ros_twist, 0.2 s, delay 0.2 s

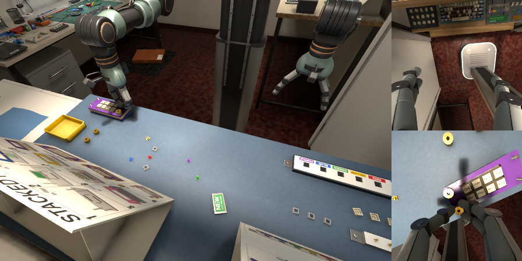R 381 -273 47, 0 0 -100, -41 -91 0, 6, tips 0 -11 145, 12 11 146, -12 14 146. L 173 263 62, -1 -1 -100, -13 -99 1, 126, tips 0 75 145, 12 -74 147, -12 -74 147. Base. Camera 757 152 471, -61 -27 -75, -37 93 -3

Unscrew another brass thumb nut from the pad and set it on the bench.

right_twist: {linear: {x: -0.005, y: -0.003, z: 0.001}, angular: {x: 0.00, y: 0.00, z: 2.14}}
right_gripper: {position: 0.000}
right_thumb: {thumb_x: 0.000, thumb_y: 0.005, thumb_z: -0.005}
right_index: {index_x: 0.000, index_y: 0.000, index_z: 0.000}
right_middle: {middle_x: 0.000, middle_y: 0.000, middle_z: 0.000}
left_twist: {linear: {x: 0.000, y: 0.000, z: 0.000}, angular: {x: 0.00, y: 0.00, z: 0.00}}
left_gripper: {position: 0.126}
left_thumb: {thumb_x: 0.000, thumb_y: 0.000, thumb_z: 0.000}
left_index: {index_x: 0.000, index_y: 0.000, index_z: 0.000}
left_middle: {middle_x: 0.000, middle_y: 0.000, middle_z: 0.000}
cmd_vel: {linear: {x: 0.000, y: 0.000}, angular: {z: 0.00}}
